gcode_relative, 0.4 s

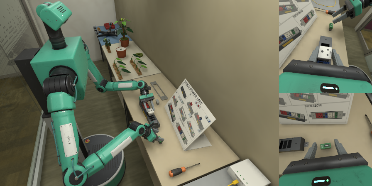R 556 -293 80, 69 17 -70, 24 -97 0, 60. L 548 -56 85, 13 -83 -54, -98 -17 2, 43. Base. Camera 362 -911 942, 10 78 -62, 99 -16 -4

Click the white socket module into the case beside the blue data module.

T2 G91 G1 X-0.4 Y0.7 Z-10.8 A0.0 B0.0 C0.0 S33.1
